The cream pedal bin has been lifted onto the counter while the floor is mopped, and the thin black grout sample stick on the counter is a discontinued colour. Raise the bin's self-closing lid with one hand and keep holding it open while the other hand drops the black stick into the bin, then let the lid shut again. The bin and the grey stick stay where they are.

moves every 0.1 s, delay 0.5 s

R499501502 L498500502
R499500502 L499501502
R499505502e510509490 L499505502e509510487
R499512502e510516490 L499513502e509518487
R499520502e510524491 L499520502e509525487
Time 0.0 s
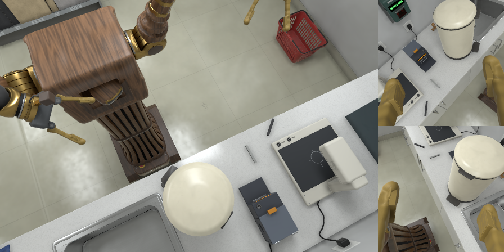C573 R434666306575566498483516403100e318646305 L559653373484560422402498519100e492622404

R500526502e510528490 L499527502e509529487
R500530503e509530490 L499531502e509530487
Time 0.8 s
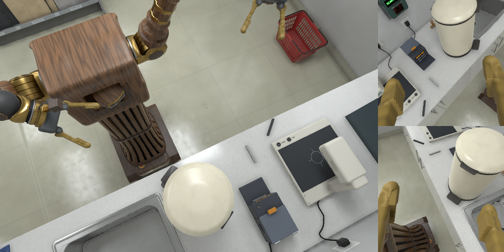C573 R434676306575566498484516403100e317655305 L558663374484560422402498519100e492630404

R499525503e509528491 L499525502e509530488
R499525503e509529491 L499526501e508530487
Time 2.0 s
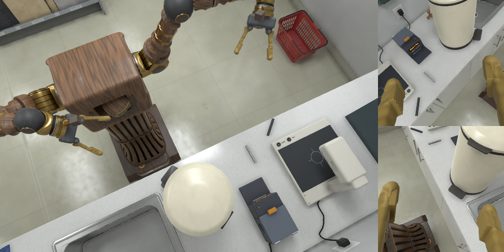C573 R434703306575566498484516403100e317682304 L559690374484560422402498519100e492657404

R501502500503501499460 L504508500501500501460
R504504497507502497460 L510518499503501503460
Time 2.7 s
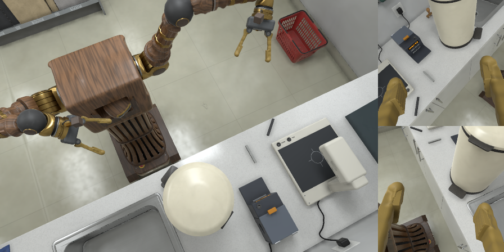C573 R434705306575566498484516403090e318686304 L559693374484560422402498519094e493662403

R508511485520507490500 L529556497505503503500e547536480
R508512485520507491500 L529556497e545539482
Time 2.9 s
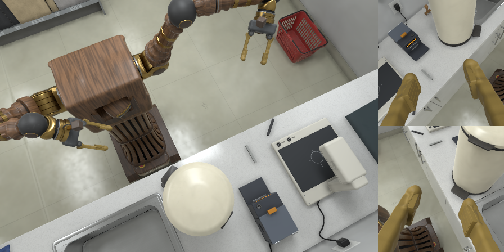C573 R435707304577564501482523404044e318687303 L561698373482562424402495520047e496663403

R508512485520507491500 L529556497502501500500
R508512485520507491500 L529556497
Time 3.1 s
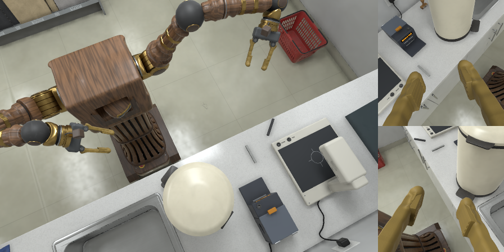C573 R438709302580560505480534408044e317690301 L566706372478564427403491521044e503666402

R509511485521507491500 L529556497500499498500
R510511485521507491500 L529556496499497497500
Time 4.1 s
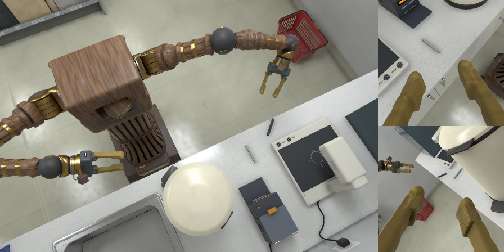C573 R446719287595529514482584450044e317706290 L592754367475567430403488522044e533695399

R526509489518506491500 L522548497497487495500
R522507491515505493500 L516537498497489496500
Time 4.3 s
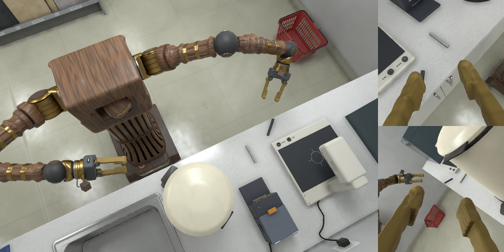C573 R449721284597522514485591461044e318710287 L597764366480566427402491518044e536701400

R517505494511504495500 L511526499498492497500
R509502498 L505514500
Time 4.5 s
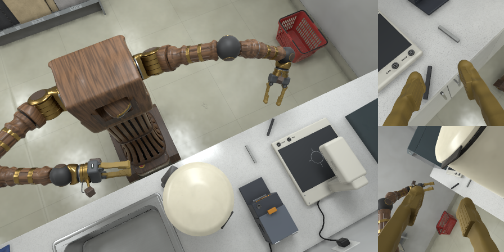C573 R451723282598517513488594470044e321715284 L601772365485564425401493514044e540708400

hold
hold
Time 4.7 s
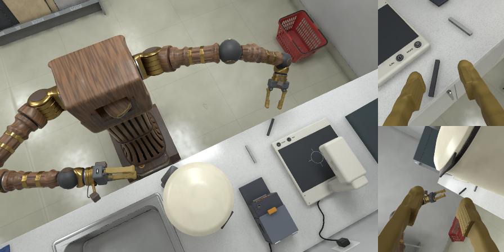C573 R457725278599509510493599484044e325719281 L607784364493562422400496506044e542715401

R500498503
hold
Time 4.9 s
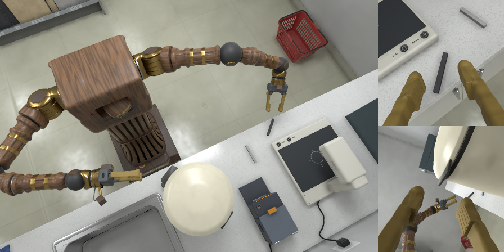C573 R461727276600503507497600495044e329723279 L611792363500561421400499499044e543720402

hold
hold
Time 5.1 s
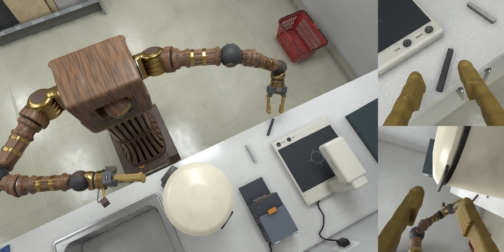C573 R463728275600501505499600500044e331725278 L612795363503560420400500495044e544723403

hold
R499497505 L497497502
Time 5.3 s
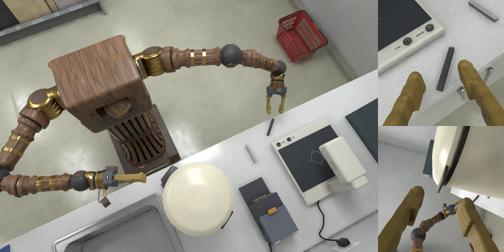C573 R463728275600500505500600500044e331725278 L612796363504560420400500495044e544724403

hold
R499497505 L497497502
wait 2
R509499503500499499484 L498505493500499500492
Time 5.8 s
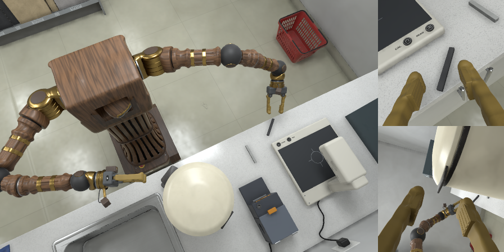C573 R463728275600500505500600500044e331725278 L612796363504560420400500495044e544724403

R518499503 L499513484
R530500503 L500526474
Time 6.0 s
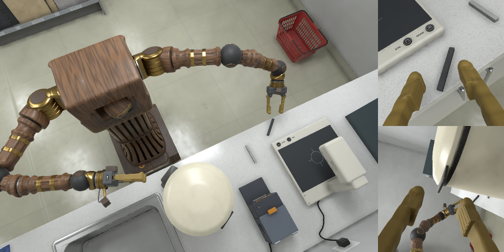C573 R463728275600500505500600500044e331724278 L612796363504560420400500495044e544724403

R536500503 L500534471500499500500
R533499504 L499535476
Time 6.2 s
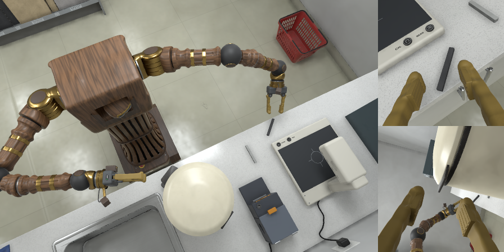C573 R463728275600500505500600500044e331724278 L612796363504560420400500495044e544723403

R526498505 L498529484
R519498504 L497522490500499499500
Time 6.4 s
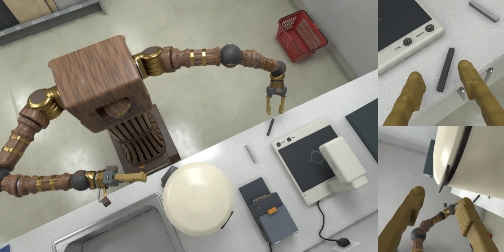C573 R464728275600500505500600500042e332725277 L612796362504560420400500495044e544724403

R514498505 L496515494
R509499504 L496508497
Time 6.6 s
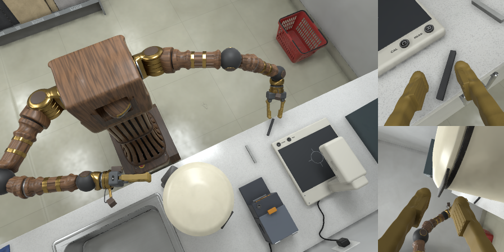C573 R470728275600500506500600500028e336725276 L613801356504560420400500494036e545727401

R504498504
hold
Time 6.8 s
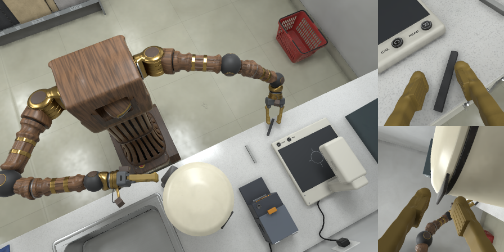C573 R476728275600500506500600500028e343724275 L613808352505560420400499494036e545733398

L496497502
hold
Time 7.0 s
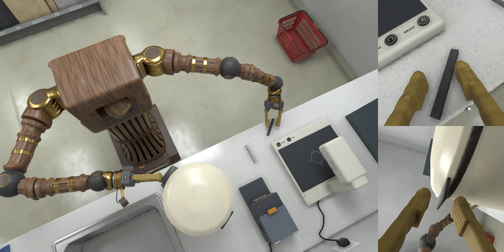C573 R479728275600500506500600500028e346724274 L613811350505560420400500494036e545738397

hold
R499498503500500500472 L497497502500500500464
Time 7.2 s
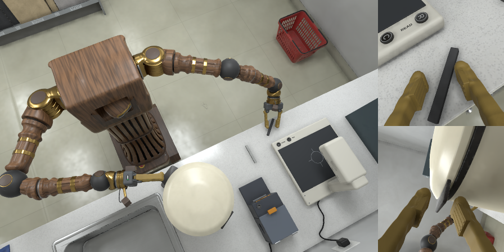C573 R481728275600500506500600500028e348723274 L613814349506560420400500493036e545740396

hold
hold
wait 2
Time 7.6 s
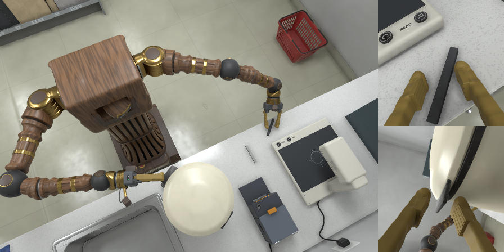C573 R481728275600500506500600500028e349723274 L613814349506560420400500493036e545740396

hold
R500496504 L496492501
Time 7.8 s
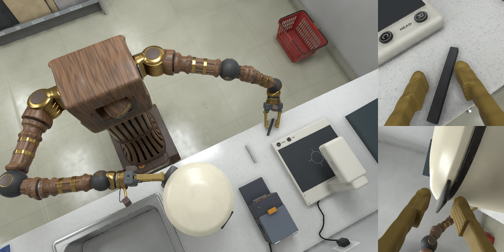C573 R481728275600500506500600500024e349723274 L613814349506560420400500493032e545740396

R500493503501500501500 L496482500
R500489503502500503500 L494468497
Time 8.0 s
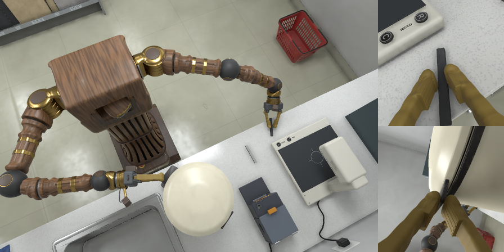C573 R481729275600500506500600500004e349723274 L613814349505560420400500493011e545740396

R500484503503500504500 L492454492e495463484
R501480503504500505500 L488445486500499499500e493452481
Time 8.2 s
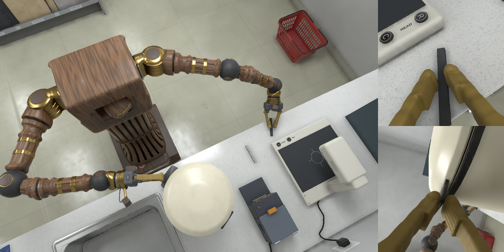C573 R481729275600500506500600500004e349723274 L613814349505560420400500493010e545740396

R501477503505500505500 L485440481499498499500e488448478
R502473502506500506500 L481439478498497500500
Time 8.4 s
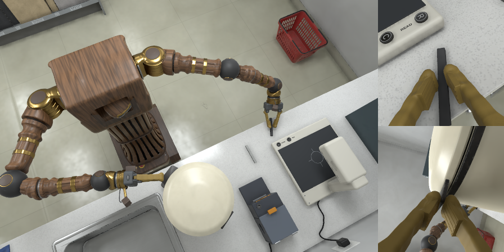C573 R481728275600500506500600501004e349723274 L613813349505560420400500493010e545740396

R503470501506500506500e514486504 L479440476498497500500
R504468500507500506500e516489503 L476442474498497500500
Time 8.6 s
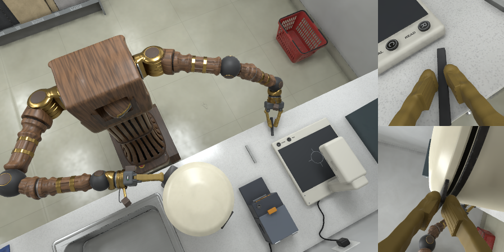C573 R481727275600502506498600502004e349721275 L613808348506560420400500493010e545735396

R505467499507501506500e518493502 L473444473498497500500
R506467498508501506500e520498500 L470447472498497500500
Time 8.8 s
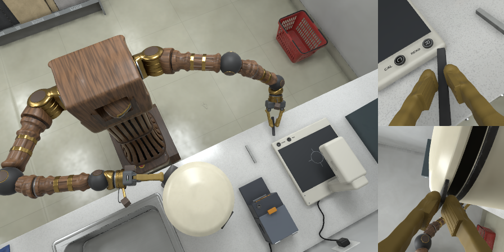C573 R481724275600504506495600505004e349716276 L611799345507560420400500492010e544726395

R507468497508502506500e523500499 L468448472498498500500
R508468497508502505500e525501499 L466450471498498499500
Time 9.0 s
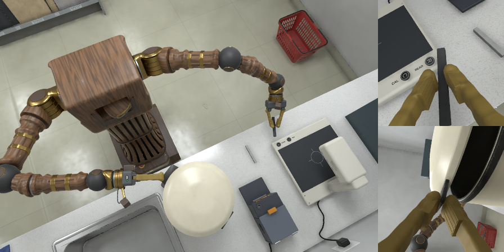C573 R482719275600508506492599509004e349711277 L608789341508559419400500490010e541714393

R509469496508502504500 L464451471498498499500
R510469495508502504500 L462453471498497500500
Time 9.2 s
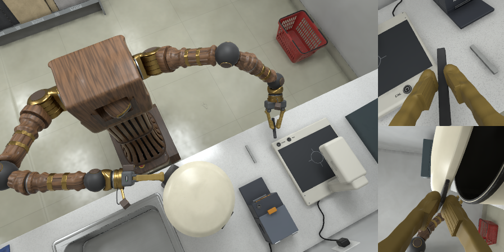C573 R482714274599511507488598513004e350706279 L604779337510558419401501488010e537704392

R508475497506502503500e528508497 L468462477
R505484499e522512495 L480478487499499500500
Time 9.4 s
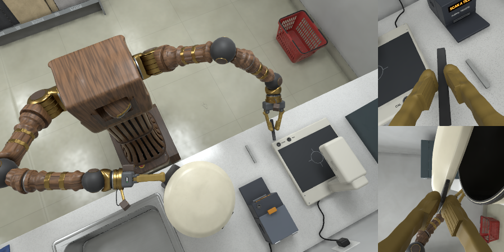C573 R484709273599515507484597518004e352702281 L599770332512557419401500486010e532695390

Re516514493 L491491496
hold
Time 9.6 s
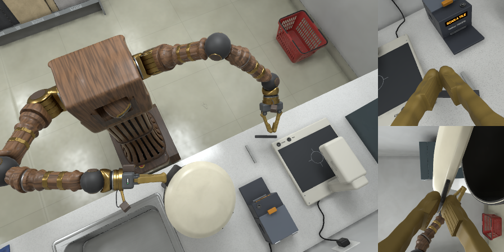C573 R485705272598518507481596522004e354700282 L595764328513556418401501485000e526687389

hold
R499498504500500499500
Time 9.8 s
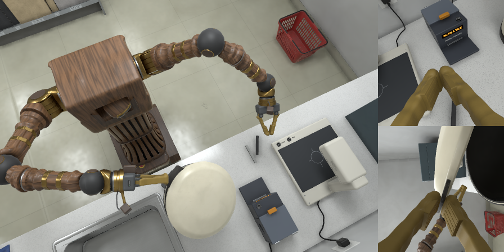C573 R487699270598521507478593528004e357698283 L587754321515555418402501483000e519680388

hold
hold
